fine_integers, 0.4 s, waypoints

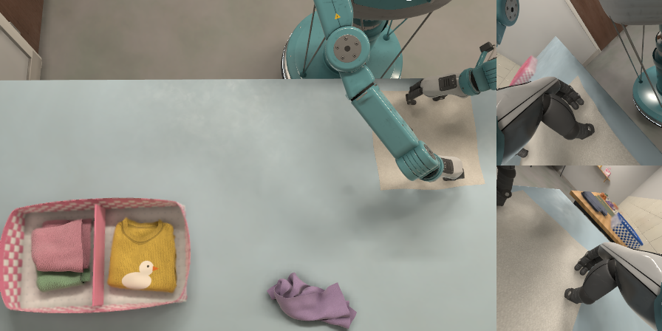R 580 97 799, 0 3 -100, 1 100 3, 42, tips 15 18 124, 21 75 125, 4 75 125. L 376 89 799, 0 -1 -100, -1 100 -1, 44, tips 15 -16 124, 21 -75 125, 4 -75 125. Base. Camera 853 -376 2042, -23 0 -97, 1 100 0
58036,9669,79877,161,31399,446,4210,1484,1801,12434,2121,7488,12542,393,7533,12536,37631,8946,79884,89,-31403,124,4384,1490,-1633,12405,2106,-7533,12546,434,-7501,12498,0,0,0

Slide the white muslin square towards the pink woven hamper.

57452,9878,79403,-80,31394,188,4222,1498,1752,12436,2117,7498,12539,397,7544,12532,37778,8603,79407,431,-31393,-30,4224,1494,-1733,12412,2102,-7509,12543,438,-7511,12494,-1,-4,0
